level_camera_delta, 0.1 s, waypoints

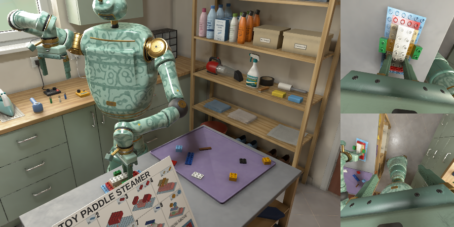R -487 392 1153, 0 100 0, -94 0 35, 110. L -191 787 976, 0 100 0, -58 0 82, 31. Base. Camera 838, 0 45 89, 100 1 0

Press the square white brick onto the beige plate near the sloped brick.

R500500498 L501503501501500501490 B500500500
